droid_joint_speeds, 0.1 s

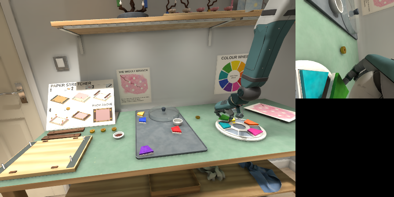R joints 31 57 111 -36 -46, 535 -297 53, 4 -52 -85, 100 7 0, 25, tips 15 18 124, 15 74 125, 7 43 67. Torso joints 744. Base. Camera 212 423 406, 79 -53 -31, -57 -82 -6

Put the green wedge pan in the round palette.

[0.00, 0.16, -0.10, -0.05, 0.00, 0.89, 0.000, 0.000, 0.000, 0.000, 0.000, 0.000, 0.000, 0.000, 0.000, 0.000, 0.000, 0.000, 0.00]
